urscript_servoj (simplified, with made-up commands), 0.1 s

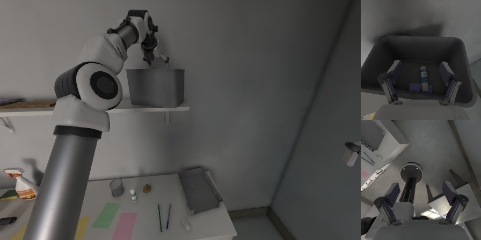R joints 157 0 70 0 -86 0, 565 -246 642, 0 0 -100, 0 -100 0, 96. L joints 153 15 28 -22 -66 -1, 670 495 898, 77 33 -55, 32 -94 -10, 87. Torso joints 806. Camera 137 50 858, 80 47 -36, 51 -86 0
right: servoj([2.7384, 0.0002, 1.2295, -0.0002, -1.5073, 0.0000])
right: rq_move(0)
left: servoj([2.6705, 0.2626, 0.4910, -0.3927, -1.1580, -0.0126])
left: rq_move(23)
set_torso([0.806])

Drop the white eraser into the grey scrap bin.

right: servoj([2.7397, 0.0014, 1.2314, -0.0009, -1.5064, -0.0005])
left: servoj([2.7085, 0.2128, 0.5254, -0.3527, -1.1467, 0.0020])
